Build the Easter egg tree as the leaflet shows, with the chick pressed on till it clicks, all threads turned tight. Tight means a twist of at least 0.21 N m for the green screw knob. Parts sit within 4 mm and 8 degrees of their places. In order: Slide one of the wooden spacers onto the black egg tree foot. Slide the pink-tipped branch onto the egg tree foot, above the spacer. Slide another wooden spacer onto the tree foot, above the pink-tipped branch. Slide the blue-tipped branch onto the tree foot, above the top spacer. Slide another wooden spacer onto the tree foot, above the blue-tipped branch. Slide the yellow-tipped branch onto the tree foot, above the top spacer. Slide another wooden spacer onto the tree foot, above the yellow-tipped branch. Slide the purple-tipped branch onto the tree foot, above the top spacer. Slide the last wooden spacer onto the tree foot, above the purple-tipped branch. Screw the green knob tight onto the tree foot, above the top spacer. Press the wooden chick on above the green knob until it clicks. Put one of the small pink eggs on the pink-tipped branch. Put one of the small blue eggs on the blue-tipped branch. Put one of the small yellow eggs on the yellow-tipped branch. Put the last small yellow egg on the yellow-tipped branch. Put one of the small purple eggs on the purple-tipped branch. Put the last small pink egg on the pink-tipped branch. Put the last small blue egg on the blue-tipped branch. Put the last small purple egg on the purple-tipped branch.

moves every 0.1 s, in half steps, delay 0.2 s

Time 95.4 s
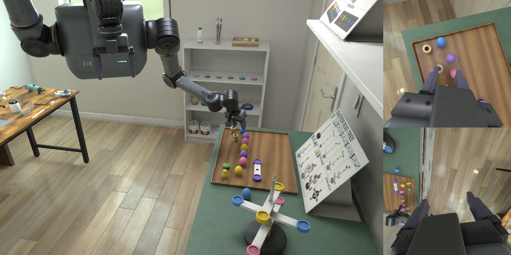C529 R439579477500600500402500482094e363488487 L560681580528586542583500444042e475624609

L487510561502468499500e498498501
L488508554504470499500e498498501
L489506545504474499500e499498503
L492504535502480499500
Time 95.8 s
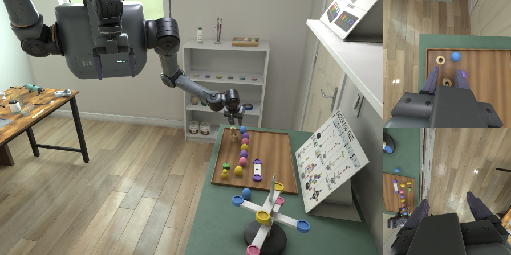C529 R439579477500600500402500482094e363487487 L557683593517585549595500468042e473623609

L493504522501486502500
L496502512501492502500
L500502506
hold
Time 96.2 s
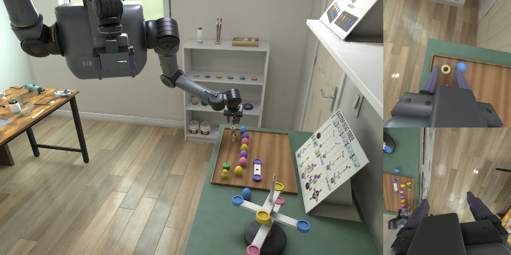C529 R439579477500600500402500482094e363488487 L555684599511585551598500478042e473623609

hold
hold
L499508503
L500522506
L501538508
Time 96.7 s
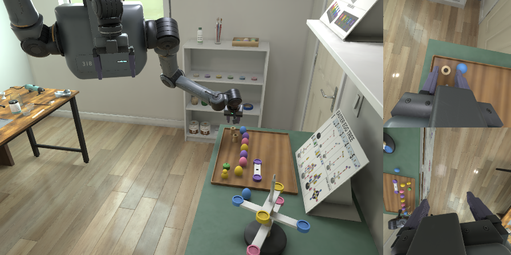C529 R439579477500600500402500482094e363487487 L555685599511585552598500479042e473624609

L502548510
L502550510
L500544506
L501530504
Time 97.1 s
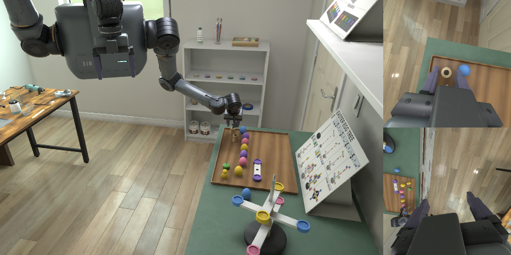C529 R439579477500600500402500482094e363487487 L556693602510585552598501479042e470629602

L501516504
L501506502
hold
hold
